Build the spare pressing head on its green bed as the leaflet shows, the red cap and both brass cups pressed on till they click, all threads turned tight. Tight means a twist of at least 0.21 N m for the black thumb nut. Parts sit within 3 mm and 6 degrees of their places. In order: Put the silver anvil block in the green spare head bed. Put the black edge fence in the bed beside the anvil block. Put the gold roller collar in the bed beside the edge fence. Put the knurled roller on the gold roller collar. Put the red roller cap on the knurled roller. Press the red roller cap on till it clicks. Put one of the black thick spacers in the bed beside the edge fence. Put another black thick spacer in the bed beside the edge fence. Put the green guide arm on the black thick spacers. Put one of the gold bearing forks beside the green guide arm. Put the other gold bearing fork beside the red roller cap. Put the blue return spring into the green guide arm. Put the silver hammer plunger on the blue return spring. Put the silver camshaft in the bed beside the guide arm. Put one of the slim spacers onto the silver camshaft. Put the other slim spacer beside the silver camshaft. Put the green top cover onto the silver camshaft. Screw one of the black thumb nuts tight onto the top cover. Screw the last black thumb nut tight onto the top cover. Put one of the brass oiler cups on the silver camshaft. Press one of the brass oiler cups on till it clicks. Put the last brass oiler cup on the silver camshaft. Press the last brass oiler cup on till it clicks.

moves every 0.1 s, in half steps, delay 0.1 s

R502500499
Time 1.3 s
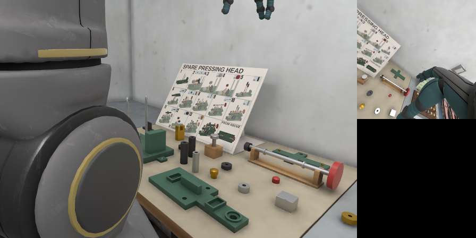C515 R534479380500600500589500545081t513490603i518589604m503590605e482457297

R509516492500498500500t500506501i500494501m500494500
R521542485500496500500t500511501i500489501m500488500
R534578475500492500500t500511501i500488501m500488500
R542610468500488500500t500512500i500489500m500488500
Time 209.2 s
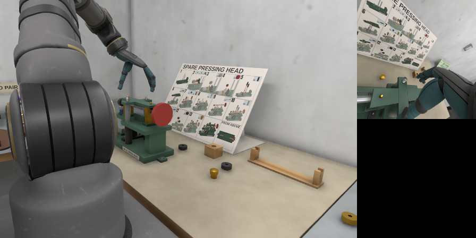C515 R469526438499600498600501500081t512489603i518589604m504589606e449473358

R550482494500496500500t500517501i500485501m500489499e511490491
R585496491500494500500t501512501i500487500m500489500
R613520486502494499500t501508500i500489499m500487500
R627542483502492499500i500495500m500488500
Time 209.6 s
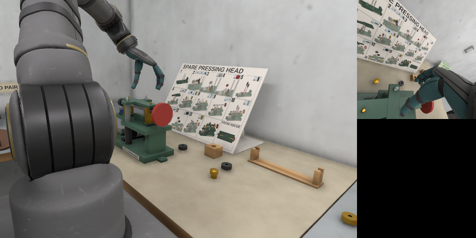C515 R479525437499600498600501503060t512504607i517574605m504579605e451471356

R630554476502492499500t500501498i500495500m500495500
R625558468502492499500t500502499m500495500
R622560458502492499500t500514499i500488499m500495499
R615558443502492499500t500502500i500499500m500498500
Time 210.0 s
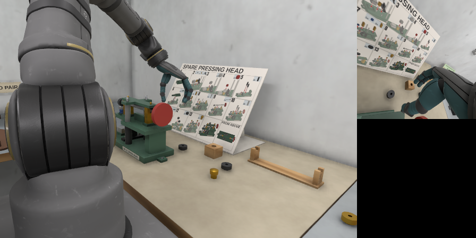C515 R502535432499600498600501507049t513507604i517568605m504569605e457468354

R608560431500492500500t500507500i500497500m500497500
R600558417502492499500t500498501i500505501m500501501
R591560411503492501500t500499500
R585562405503492501500i500503500
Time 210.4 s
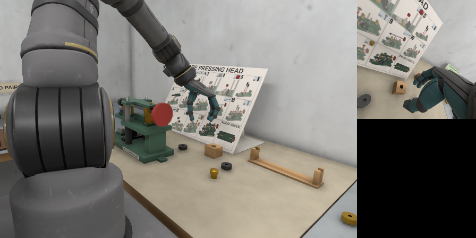C515 R521546420500600499599500513041t513512605i517566605m504567605e462466351

R579564409500492500500
R564564424500494500500
R547558446500494500500
R527538470
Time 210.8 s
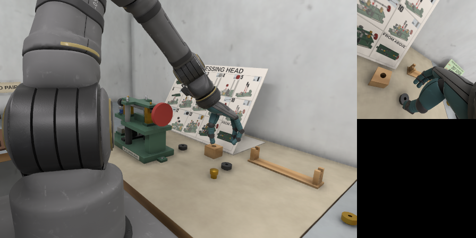C515 R534557404499600500599501517044t513511604i517568605m504568605e467464349

R512518488
hold
hold
hold
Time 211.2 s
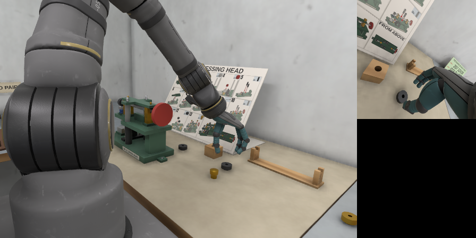C515 R536561402500600500598501518044t513511604i517568605m504568605e468465351

R500520500
R500542500
R502554499
R502550499502500499500
R502536499
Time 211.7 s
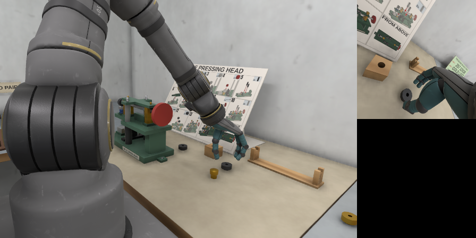C515 R536567402500600499598500518044t513511604i517568605m504568605e467468355

R502522499
R502510499
hold
hold
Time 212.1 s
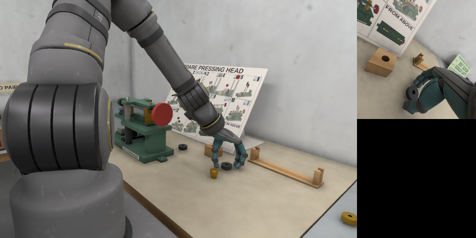C515 R536572402500600500598500518044t513511604i517568605m504568605e466471359

hold
Rt501511500i500490500m500489500
hold
hold
hold
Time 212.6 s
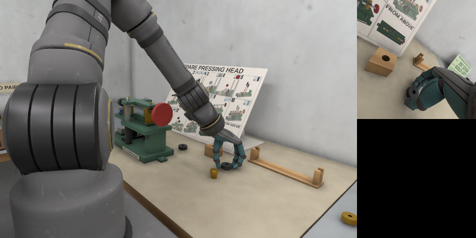C515 R536572402500600500598500518027t514519605i517559605m504559606e466471360

Rt500503500
Rt500505500i500498500m500498499
Rt500506499i501497500m499497498
Rt500507499m499496498
Rt500508498i501496499m499495498
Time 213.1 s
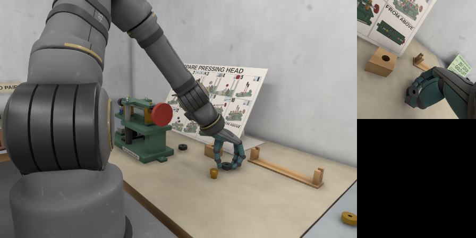C515 R536572402500600500598500518024t514521605i518558606m503557605e466471359

Ri500496499m500495499
hold
hold
R500480500500496500500
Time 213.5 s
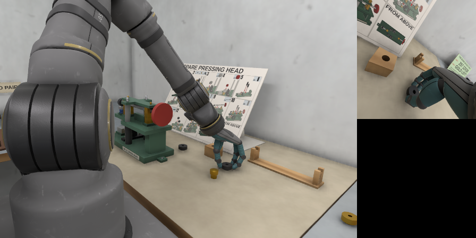C515 R536572402500600500598500518023t514522605i519557605m502557605e466471360

R498462504500488500500
R487440522500472500500
R473430541500454500500
R457422568500438500500
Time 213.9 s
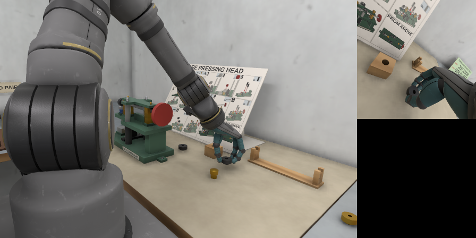C515 R535567403500600500597500525023t514522605i519557605m502557605e467467355

R443420588500426500500
R433422598500420500500
R427422600500418500500
R418424593500416500500
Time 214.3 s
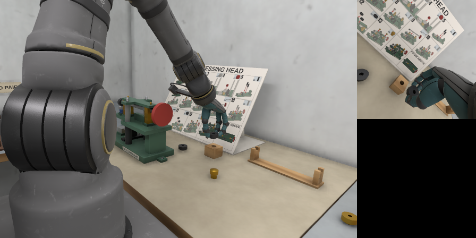C515 R526553418500600500577500563023t514522605i519557605m502557605e473462344

R408424585501416502500
R399426572501416502500
R390426561501418502500
R381428547501418502500
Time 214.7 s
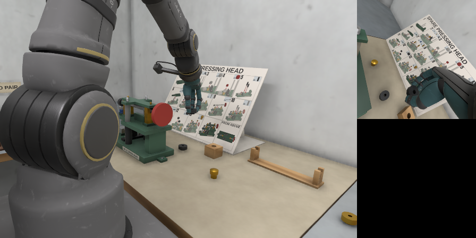C515 R510539433501600499536500593023t514522605i519557605m502557605e477461340

R377432536501418502500
R376442530499418503500
R381458527499422503500
R409492519499440503500
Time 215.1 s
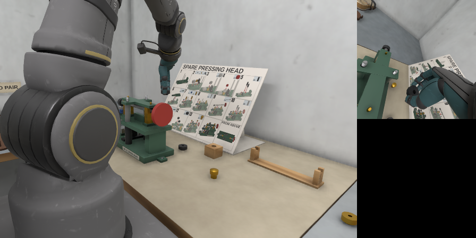C515 R488527441502600500486500599023t514522605i519557605m502557605e478461341

R446520511499462503500
R479526503499482503500
hold
hold
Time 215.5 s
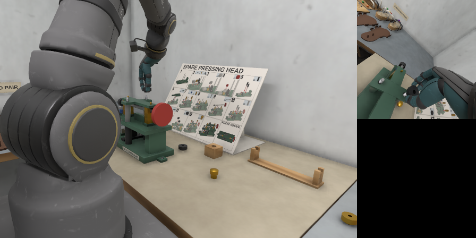C515 R476528444501600500458500591023t514522605i519557605m502557605e480463345

R502500499501500502500
hold
hold
R502500499
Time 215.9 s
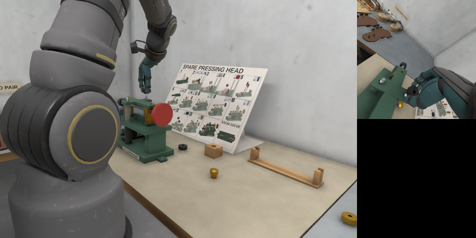C515 R475528444500600500457500590023t514522605i519557605m502557605e480463345

R501504497
R501506497498500501500
R501508497
R501508497
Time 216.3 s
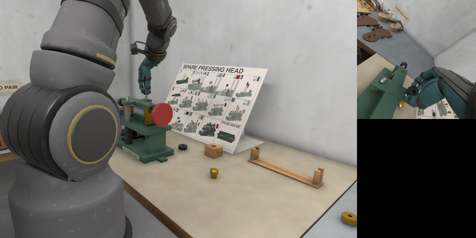C515 R475529443500600500457500590023t514522605i519557605m502557605e480464345

R501508497
R502506499
R502504499
R502504499
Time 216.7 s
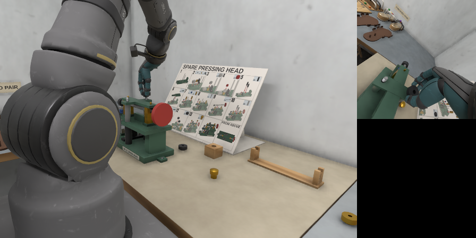C515 R475531443499600500457500590023t514522605i519557605m502557605e481464346

R502506499
R502508499
R502508499
hold
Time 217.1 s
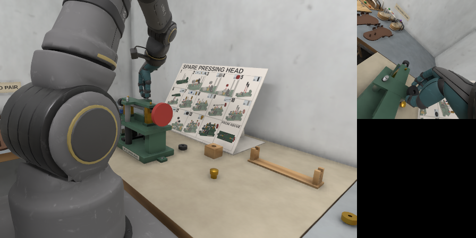C515 R475532443500600500457500590022t514522605i519557605m502557605e481464346

R502502499
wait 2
R501500509t499500500i499500500m501500500
R496498516t500501500i500500501m500499500
R485496518502500499500t500499500i500501500m500501500
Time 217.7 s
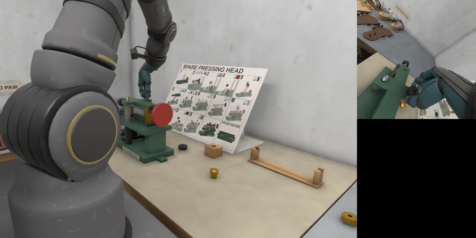C515 R475532444500600500457500590025t514520605i518557605m503556605e481464346

R475498517i501502500m499503500
R467498519t500504499i500503499m500504500
R469500526t501506499i500504500m500504500
R479500536t499505499i500506500m500507500
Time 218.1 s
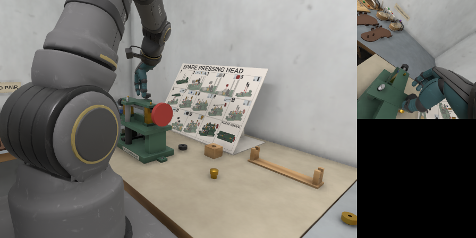C515 R471532447500600500457500590037t516510605i519559605m502559605e480465348

R498500540t496504499i499505500m501505500
R520500537t495503499
R537500527500500500500t494502499
R545500508t493501499
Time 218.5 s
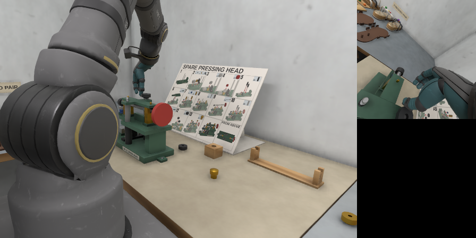C515 R471532454500600500457500590035t516517604i518565605m503565605e481469355

R544500488t493498500
R532500472t495496500
R514498464t499496501
R496498465t502497501
